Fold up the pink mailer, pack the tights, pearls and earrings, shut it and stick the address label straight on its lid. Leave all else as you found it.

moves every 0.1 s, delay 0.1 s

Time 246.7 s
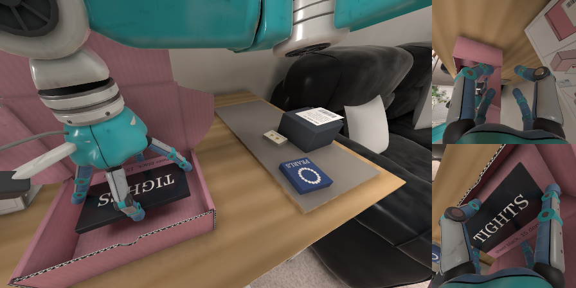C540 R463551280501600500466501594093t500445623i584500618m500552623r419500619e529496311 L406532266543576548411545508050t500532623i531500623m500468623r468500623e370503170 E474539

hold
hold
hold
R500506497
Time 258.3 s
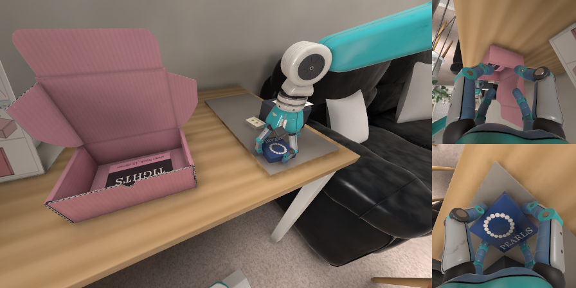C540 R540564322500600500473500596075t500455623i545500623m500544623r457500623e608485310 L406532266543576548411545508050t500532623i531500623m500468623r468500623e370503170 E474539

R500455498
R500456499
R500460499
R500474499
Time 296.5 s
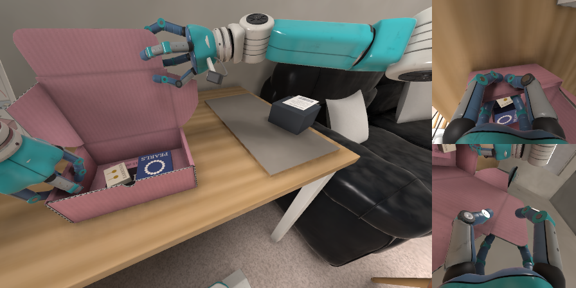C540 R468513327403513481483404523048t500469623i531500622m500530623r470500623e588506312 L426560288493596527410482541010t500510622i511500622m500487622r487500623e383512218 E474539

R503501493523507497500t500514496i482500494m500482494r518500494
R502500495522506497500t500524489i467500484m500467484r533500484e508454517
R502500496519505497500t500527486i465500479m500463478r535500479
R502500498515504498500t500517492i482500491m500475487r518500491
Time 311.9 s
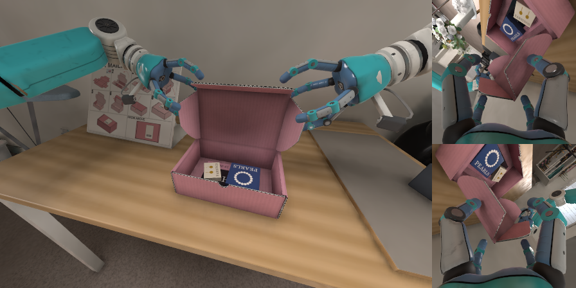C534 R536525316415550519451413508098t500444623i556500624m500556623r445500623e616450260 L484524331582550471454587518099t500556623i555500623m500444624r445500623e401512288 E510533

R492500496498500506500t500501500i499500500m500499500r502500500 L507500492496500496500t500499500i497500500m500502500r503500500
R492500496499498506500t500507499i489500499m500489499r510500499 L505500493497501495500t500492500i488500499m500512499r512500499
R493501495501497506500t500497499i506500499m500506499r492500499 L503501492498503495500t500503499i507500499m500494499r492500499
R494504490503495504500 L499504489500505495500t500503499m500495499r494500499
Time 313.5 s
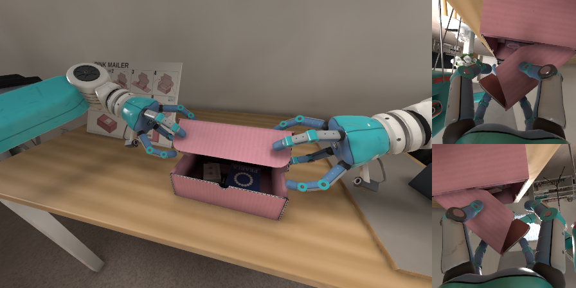C534 R529542296415546524448431449092t500447623i552500623m500552623r448500623e626475252 L480542311585546476483569571068t500541623i537500622m500460622r455500623e391528267 E510533

R501507495508506485500t500498500r497500500 L496507497514494509500t500514501i517500501m500484501r490500500
R502503497504505490500 L498503498509495506500t500510500m500486500r491500500
Lt500503499m500491499r494500499
Lm500498499r498500499
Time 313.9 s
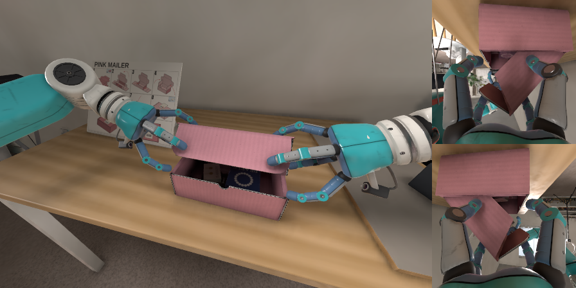C534 R530544295424556533436443448097t500445623i554500623m500555623r445500623e626473253 L479544310582556488473556578099t500555623i553500624m500443623r444500623e388528264 E510533

Lm500502500r501500500
Li501500500
hold
R500500500 Lr501500500
R499500500 Lm500501500
Rr501500500
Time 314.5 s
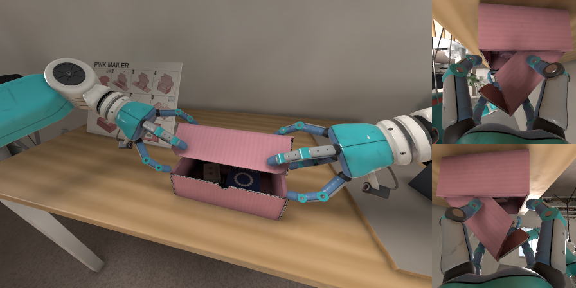C534 R530545296424556533436443448097t500445623i554500623m500556623r445500623e626474253 L479544310582556488473557578097t500555623i554500624m500445623r445500623e388528264 E510533

hold
Rm500498500
hold
L495495500t500507500i508500499m500493500r493500500
Rm500498500 L486487501
Rr502500500 L480480502i506500500
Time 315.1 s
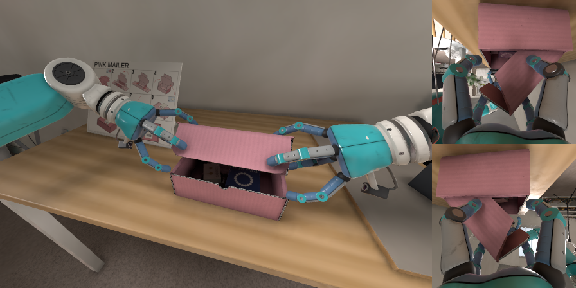C534 R529545296424556533436443448097t500445623i554500623m500555623r445500623e626474253 L478543311582556488473557578103t500558623i558500623m500442623r442500623e386527264 E510533

L478478502
L482475512500500501500
L490470529501500502500
Rr502500501 L500467542504500506500
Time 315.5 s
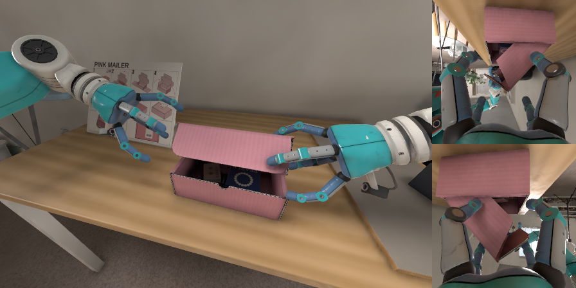C534 R529545296424556533436443448097t500445623i554500623m500555623r445500623e626474253 L469533315582557488472556578110t500562623i562500623m500438623r439500623e383521269 E510533

Rm500498501 L509468546507499512500
L522478540509499516500
L538493530510499517500
Rm500497500 L549503524510499517500
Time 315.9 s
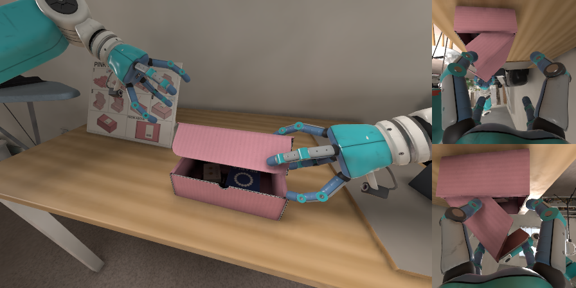C534 R529545296424556533436443448097t500445623i554500623m500555623r445500623e626474253 L476523333570571496463542583110t500562623i562500623m500438623r439500623e395508287 E510533

L553507521509499518500
R500500498 L554508518509499518500
R500499496m500498500r503500500 L554508518509499518500
R500499496501501495500t500501500m500499500r502500500 L553512517509500518500
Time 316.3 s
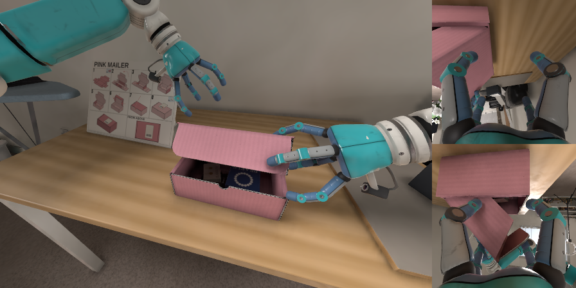C534 R529545295424556533436443448096t500445623i554500623m500554623r444500623e626474253 L498527343549587507454519587110t500562623i562500623m500438623r439500623e419499300 E510533

R501500497503504488500 L551519514509500518500
R502501498505506482500t500503500i496500500m500495500r505500500 L544529508507500515500
R502500499506507480500t500507500i490500500m500489500r510500500e484485517 L533540501505500511500
R501499501507507480500 L525549496503500507500
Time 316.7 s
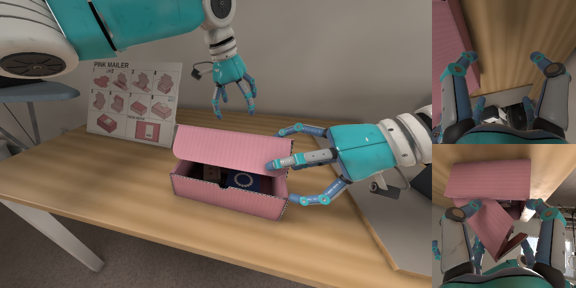C534 R530545295437567541424459450093t500447623i553500623m500554623r445500623e621468258 L518538348527595516452498588110t500562623i562500623m500438623r439500623e444494300 E510533

R501499501507507482500t500505500i492500500m500489500r509500500 L521552494
R501500501508507483500t500503500r508500500 L515545491
R500500501508506484500 L505531487
R499500501508505484500 L498515488
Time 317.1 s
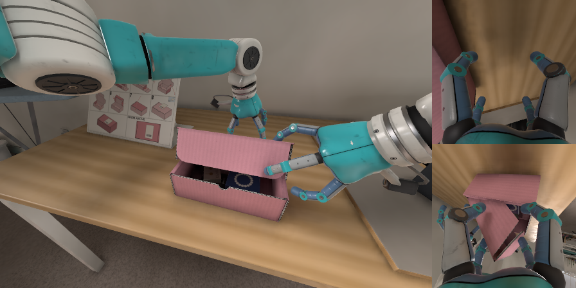C534 R531546295461575554412486455080t500453623i544500623m500547623r451500623e612466266 L525558345523596518453495588110t500562623i562500623m500438623r439500623e453501295 E510533

R500502501508505484500
R500503500507504485500
R499504499505503486500e470500517
R499504498502502487500e472498514 L500499499
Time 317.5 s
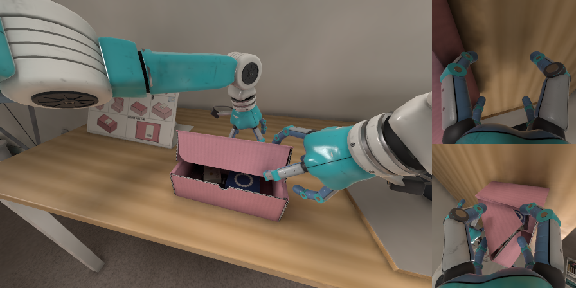C534 R531547296480575563409510460078t500454623i543500623m500545623r453500623e601467273 L525561343523596518452495588110t500562623i562500623m500438623r439500623e451503295 E510533

R499504498498501490500
R499504497494501494500
R499505497491501498500
R499506495489501502500
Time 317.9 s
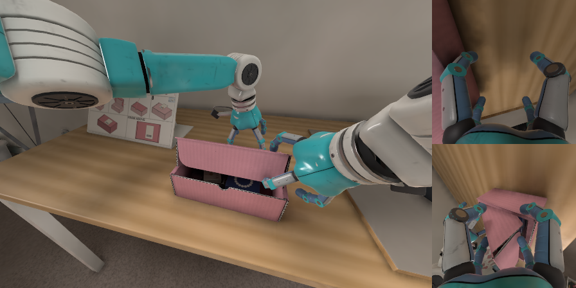C534 R531549294491579560410519461078t500454623i543500623m500545623r452500623e595465276 L525562343523596518452495588110t500562623i562500623m500438623r439500623e451503295 E510533

R499507493487502506500
R498508491486502510500
R497510490487503511500
R496512490489504511500m500498500
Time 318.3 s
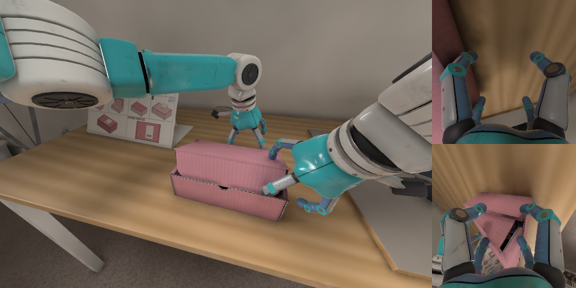C534 R530552291484587546408504460076t500454623i543500623m500543623r450500623e601466273 L525562343523596518452495588110t500562623i562500623m500438623r439500623e451503295 E510533

R496512490492505510500i501500500m500501500r505500500
R497511492496506508500t500499500i504500500m500504500r503500500
R497511495499507506500m500505500r502500500
R497511497500508504500t500498500i505500500m500505500r501500500
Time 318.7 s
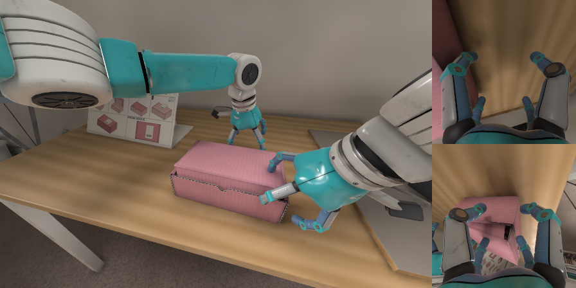C534 R529557288476589539406488468077t500454623i545500623m500544623r450500623e605473271 L525562343523596518452495588110t500562623i562500623m500438623r439500623e451503295 E510533

R497510498502508502500m500504500r502500500
R498509498502506501500r503500500
R499508499
R500508500r505500501
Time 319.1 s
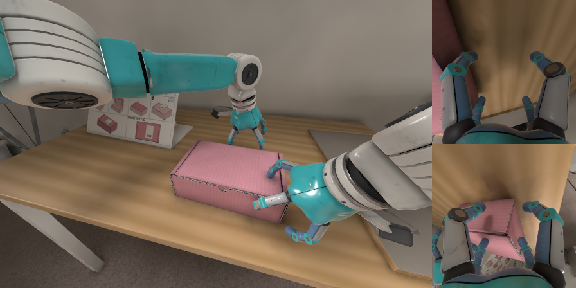C534 R527562287477587543404486477083t500452623i548500623m500548623r448500623e604480271 L525562343523596518452495588110t500562623i562500623m500438623r439500623e451503295 E510533

R500508500r506500501
R500509500r508500502
Rr510500502
Rr512500502
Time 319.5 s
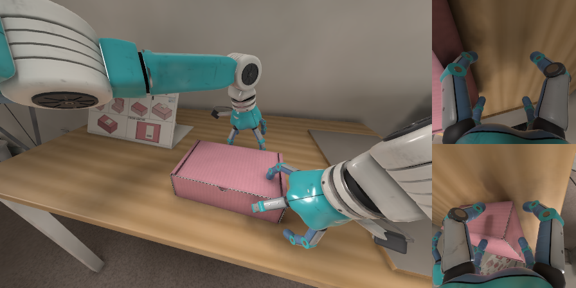C534 R527563287476586546404486477083t500452623i549500623m500548623r444500622e604482271 L525561343523596518452495588110t500562623i562500623m500438623r439500623e451503295 E510533

Rr514500502
Rr515500502
Rr517500502
Rr518500502
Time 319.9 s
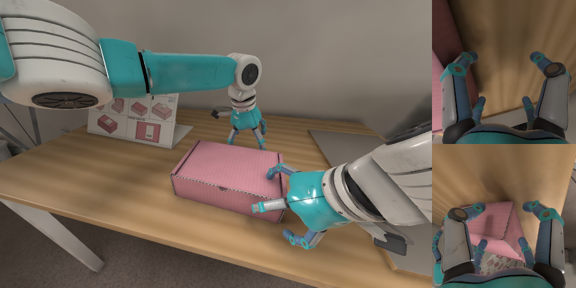C534 R527563287476585546404486477083t500452623i549500623m500548623r445500622e604482271 L525561343523596518452495588110t500562623i562500623m500438623r439500623e451503295 E510533

Rr519500502 L500499502
Rr520500502
Rr521500502
Rr521500501
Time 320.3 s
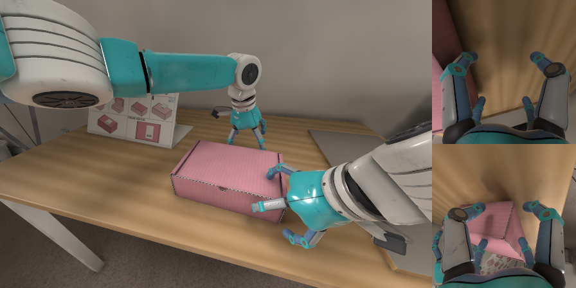C534 R527563287476585547404486477083t500452623i549500623m500548623r446500623e604482270 L525561344523596518452495588110t500562623i562500623m500438623r439500623e452503295 E510533

Rr522500501
R500504500r523500500 L500496502
R503485501492500501500r524500500e503475502 L498478507
R508464504489500502500 L494458511
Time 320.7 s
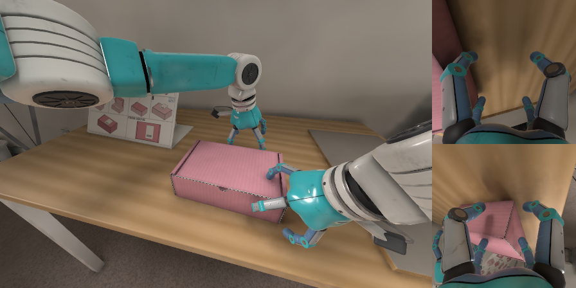C534 R528562287476586546404485477083t500452623i549500623m500548623r449500624e605479270 L525560344523596518452495588110t500562623i562500623m500438623r439500623e451501296 E510533

R517454514489500503500r511500499 L487448508
R524457522489500503500r491500500 L477450500
R528461529490500503500r485500500 L467458492
R527465530491500503500t500503500i496500500m500496500r505500500 L460467485
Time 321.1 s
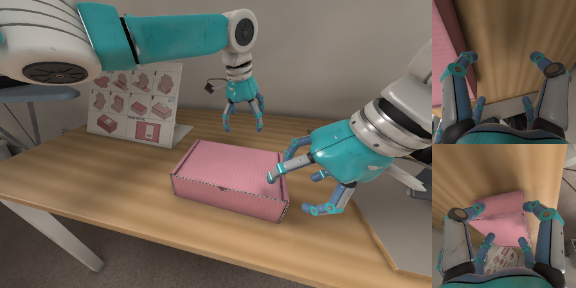C534 R536545294473591532404479479083t500452623i549500623m500549623r463500623e613455264 L517539346523596518452495588110t500562623i562500623m500438623r439500623e440495301 E510533

R516478518494500503500t500512500i488500500m500488500r513500500 L456480478500500500500
R506492505m500488500r512500500 L453489474
R501499499t500512500i488500500m500488500r508500500 L451495472
Rt500513500i488500500m500488500r506500500 L451495472
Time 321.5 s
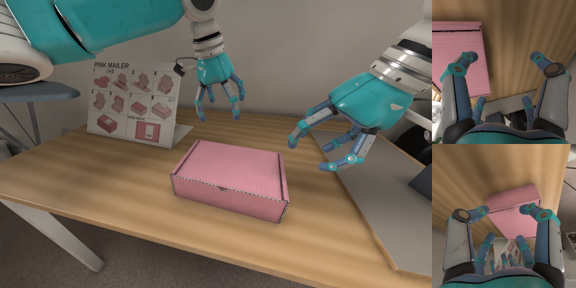C534 R542538301470592525405475481063t500462624i539500623m500539623r470500624e614449261 L498532337523595519452494588110t500562623i562500623m500438623r439500623e417498300 E510533

Rt500512500i487500500m500488500r505500500 L452495472
Rt500506500i494500500m500490500 L452495472
Rt500504500i494500500m500495500 L451495472
Rt500504499i496500499m500497499r505500499 L455495474
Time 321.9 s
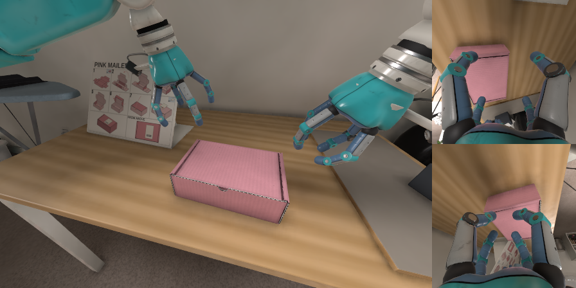C534 R542538301471592525405475481038t500474624i527500624m500526623r475500624e614449261 L477530325523595519452494588110t500562623i562500623m500438623r439500623e396499293 E510533

Rt500508497i490500496m500492497r510500496 L473497483
Rt500500499i498500500m500499500r500500499 L491498493
Rt500498501r497500501
L500499501t500494500i496500500m500504500r504500500
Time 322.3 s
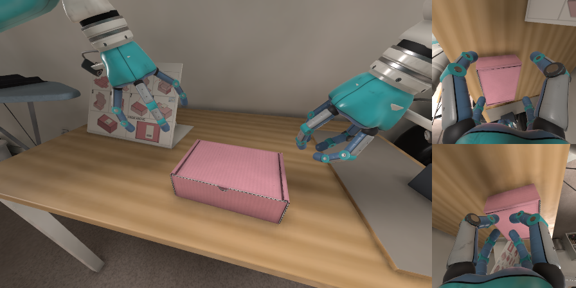C534 R542538301471592525405475481030t500479622i522500622m500522622r480500622e614449261 L467529319523595518452495588110t500562623i562500623m500438623r439500623e389498289 E510533

Lt500486500i489500500m500512500r512500500
Rr499500500 Li489500500m500512500r512500500
Li489500500m500512500r512500500
Lt500497500i489500500m500512500r512500500
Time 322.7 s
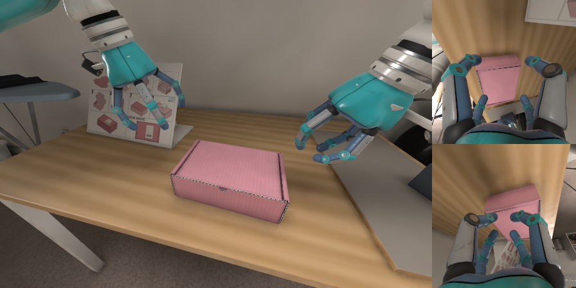C534 R542538301471592525405475481034t500476623i523500623m500524623r477500623e614449261 L467529320523596518452495588087t500549623i552500623m500449623r449500623e389498289 E510533

Lt500498500i488500500m500512500r512500500
Lt500496500i488500500m500512500r512500500
Lt500493500i488500500m500512500r512500500
Lt500490500i488500500m500512500r512500500
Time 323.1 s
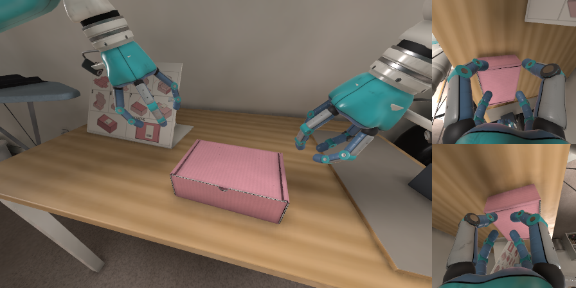C534 R542538301471592525405475481034t500476623i523500623m500524623r477500623e614449261 L467529320523596518452495588070t500545623i539500623m500462623r463500623e389498289 E510533

Lt500488500i487500500m500512500r512500500
Lt500488500i494500500m500505500r505500500
Lt500488500i494500500m500505500r505500500
Lt500498499i494500498m500506498r506500498
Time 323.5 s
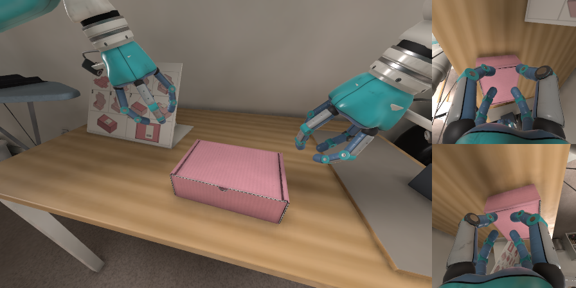C534 R542538301471592525405475481034t500476623i523500623m500524623r476500623e614449261 L467529320523596518452495588045t500531623i527500624m500473623r474500623e389498289 E510533

Lt500490496i480500492m500520492r520500492
Lt500498500i497500499m500503499r503500499
Lt500488496i487500494m500513494r513500494
Lt500502502i509500504m500491504r491500504
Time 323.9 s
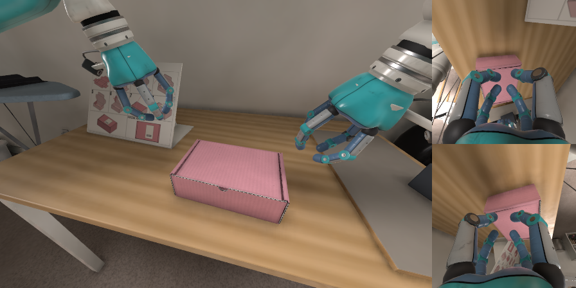C534 R542538301471592525405475481034t500476623i523500623m500524623r476500623e614449261 L467529320523596518452495588026t500524621i516500620m500484620r485500620e389498289 E510533

Lt500498500i499500500m500501500r501500500
Lt500504503i510500504m500490504r490500504
Lr493500502
hold
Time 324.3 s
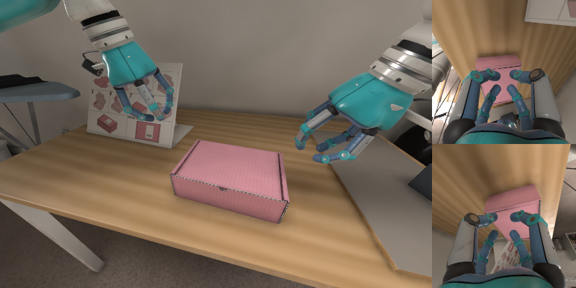C534 R542538301471592525405475481034t500476623i523500623m500524623r476500623e614449261 L467529320523596518452495588029t500523622i519500622m500481622r481500622e389498289 E510533

hold
hold
hold
L500498498
hold
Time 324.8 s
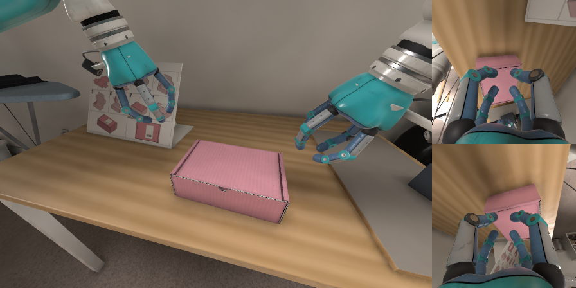C534 R542538301471592525405475481034t500476623i523500623m500524623r476500623e614449261 L467529320523596518452495588034t500524623i524500623m500477623r477500623e389498289 E510533

hold
hold
Rt500497501i504500501m500502501r496500501
Rt500486504i521500504m500514504r485500503
Rt500471504i544500501m500531504r459500502
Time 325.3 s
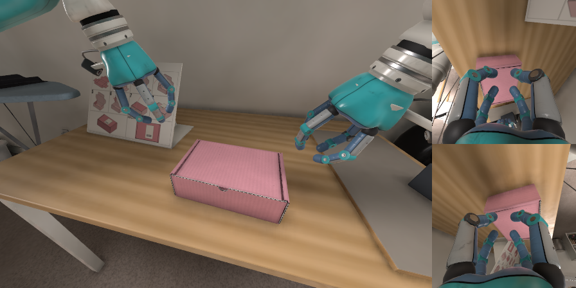C534 R542538301471592525405475481042t500472625i529500625m500527625r472500624e614449261 L467529319523596518452495588034t500524623i524500623m500477623r477500623e389498289 E510533

Rt500459499i560500489m500542500r443500492
Rt500468496m500536496r449500487
Rt500480495r469500487
Rt500491498i511500493
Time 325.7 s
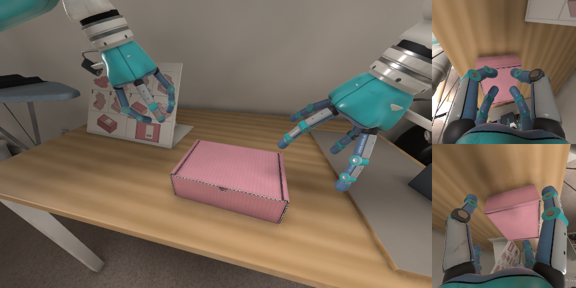C534 R542538301471592525405475481124t500431624i586500616m500569624r413500616e614449261 L467529319523596518452495588034t500524623i524500623m500477623r477500623e389498289 E510533

Rt500496499i510500492r494500495
Rr495500496
Ri506500495 E493499
E473495
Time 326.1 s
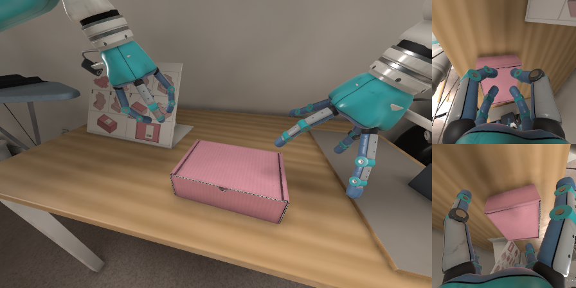C534 R542538301471592525405475480126t500428623i595500609m500572623r409500613e614449262 L467529319523596518452495588034t500524623i524500623m500477623r477500623e388498289 E510533

Rr497500497 E442488
Rr497500497 E409481
Rr497500497 E380476
Rr496500496 E360472
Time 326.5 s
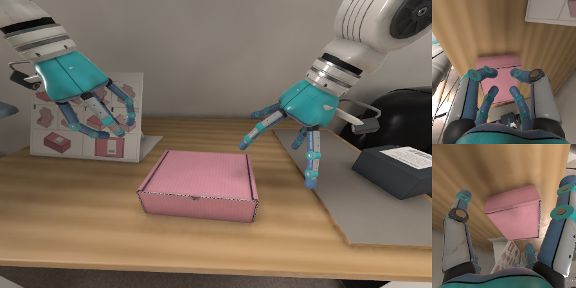C530 R515540310464592514416475451126t500428623i596500608m500572623r408500612e596451297 L438531304516596525426495567034t500524623i524500623m500477623r477500623e373500249 E491529

E352471
E356471
E370474
E396479
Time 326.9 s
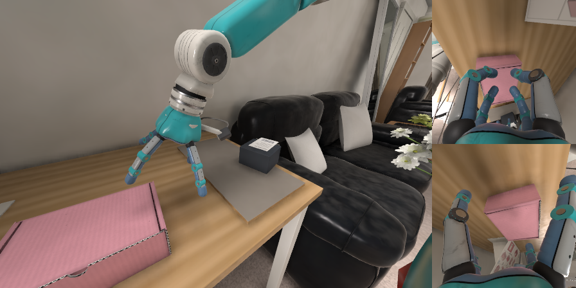C523 R461543303462592491461475411126t500428623i596500608m500572623r408500612e534454339 L402534252499596529401495512034t500524623i524500623m500477623r477500623e381503171 E455522

E430486
hold
hold
hold
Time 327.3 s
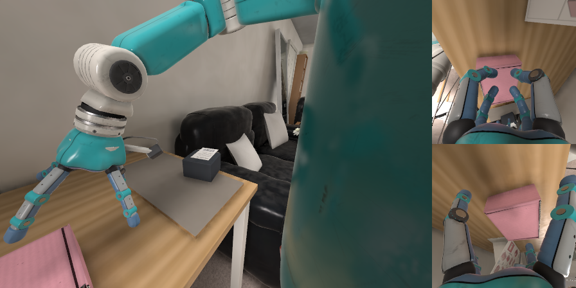C520 R443545292466592482483475405126t500428623i596500608m500572623r408500612e506455344 L397536229492596528401495488034t500524623i524500623m500477623r477500623e397505145 E442520

hold
hold
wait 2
R515495516504492507500t500509500m500492500
R531490533509485515500t500512500m500488500e553494521
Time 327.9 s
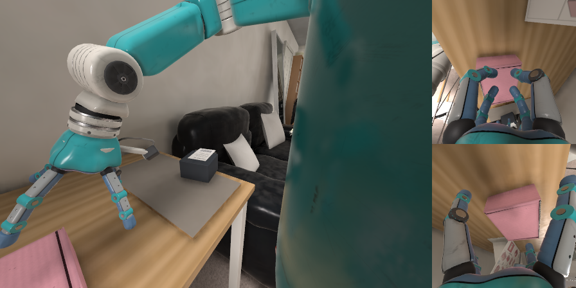C520 R444544294463591483488477403126t500430623i596500608m500570623r408500612e509455346 L398536228492596528401495488034t500524623i524500623m500477623r477500623e398505144 E441520

R539488540511482518500t500511500m500489500
R538488538511482517500t500508500m500489500
R536490537512483517500t500506500m500489500
R536490538514484517500t500505500m500489500
